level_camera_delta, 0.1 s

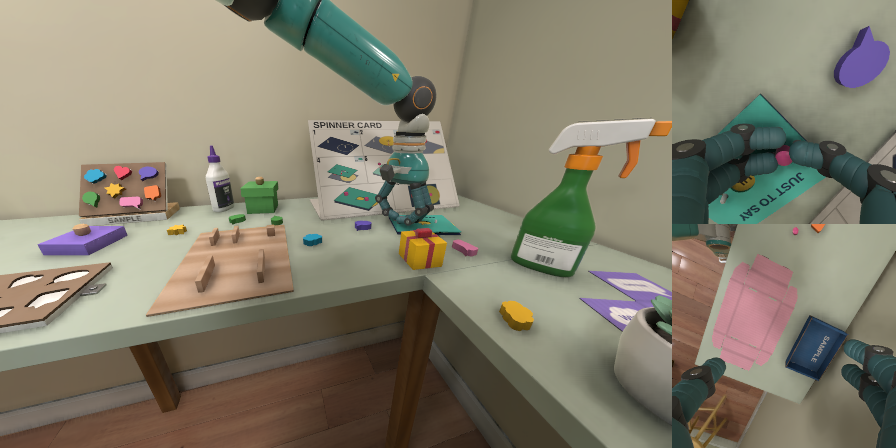R 451 -107 -197, 0 100 0, 73 0 68, 100, tips 0 -59 146, 12 58 146, -12 58 147. L 139 186 453, 0 100 0, -69 0 73, 5, tips 0 13 129, 12 -7 129, -12 -12 131. Base. Head 49 23. Camera 198, 0 39 92, 100 0 0

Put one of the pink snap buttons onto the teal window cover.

R500500500500500500501t500500500i500500500m500500500 L501501500500500500495t500498499i500501500m500502499
